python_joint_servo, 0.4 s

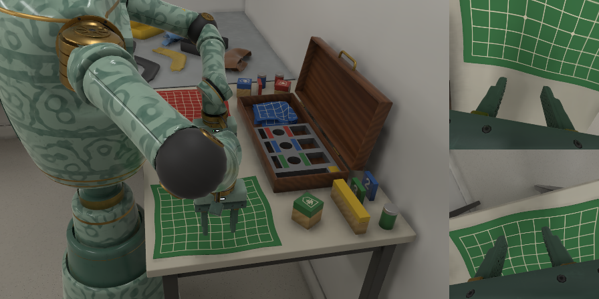R joints 84 70 -124 133 -146 73 -33, 270 -300 863, -1 0 -100, -100 9 1, 52. L joints 75 2 -104 99 -141 96 -23, 317 -57 879, 0 0 -100, -100 9 0, 52. Torso joints 381. Base. Camera 103 -958 1537, 21 80 -56, 97 -25 1
right.servo_j([1.474, 1.229, -2.165, 2.316, -2.547, 1.280, -0.568])
right.gripper.move(0.052)
left.servo_j([1.315, 0.033, -1.807, 1.724, -2.465, 1.674, -0.402])
left.gripper.move(0.052)
torso.move(0.381)
base.move(0.000, 0.000, 0.000)

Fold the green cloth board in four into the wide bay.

right.servo_j([1.423, 1.202, -2.168, 2.276, -2.575, 1.236, -0.534])
left.servo_j([1.236, -0.051, -1.855, 1.658, -2.522, 1.639, -0.339])
